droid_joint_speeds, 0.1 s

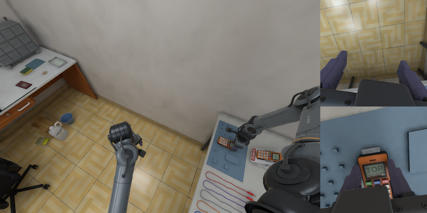R joints 23 86 -101 85 -16 -2 -109, 95 -634 838, -7 -6 -100, -34 94 -3, 49. L joints 28 -13 -46 84 28 -115 20, 456 -81 1074, 0 0 -100, 0 -100 0, 94. Torso joints 608. Base. Camera 213 -49 1731, 43 -39 -82, -68 -74 0

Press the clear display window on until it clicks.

[-0.04, -0.02, -0.01, -0.09, 0.22, 0.24, -0.01, 0.65, 0.00, -0.01, 0.00, -0.01, 0.00, 0.00, 0.00, 0.00, 0.000, 0.000, 0.000, 0.00]
